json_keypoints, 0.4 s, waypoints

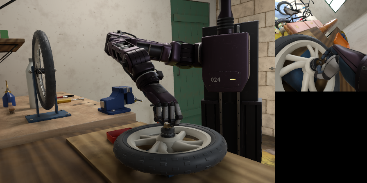R 504 -93 108, 0 0 -100, 41 91 0, 13, tips 14 21 91, 14 58 91, 5 36 62, -8 34 55, -18 33 50. Base. Camera 1036 119 278, -87 -48 -12, -48 88 -6
{"arm": {"points": [503.8, -92.8, 228.4, 497.0, -108.3, 108.4, 510.6, -78.0, 108.3], "thumb": [14.4, 21.1, 90.6], "index": [14.3, 57.5, 91.3], "middle": [5.3, 36.4, 62.5], "ring": [-8.1, 34.4, 54.7], "little": [-18.0, 32.6, 49.6]}, "base": [0.0, 0.0, 0.000]}

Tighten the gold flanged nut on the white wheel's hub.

{"arm": {"points": [502.9, -90.6, 228.0, 509.2, -107.0, 108.0, 496.8, -75.1, 107.9], "index": [14.3, 57.6, 91.3], "middle": [5.4, 36.4, 62.2], "ring": [-8.1, 33.4, 55.5], "little": [-17.8, 32.7, 49.8]}, "base": [0.0, 0.1, 0.000]}
